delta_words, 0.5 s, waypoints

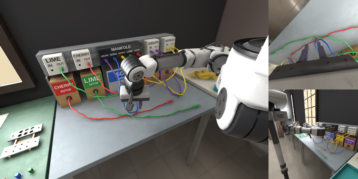R -12 364 432, -1 95 32, -100 0 -1, 28. Base. Camera 499, -3 54 84, 100 5 0

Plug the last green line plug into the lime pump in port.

R right 166 up 5 away 53 tipnear 11 cw 31 tipleft 2 B500500500
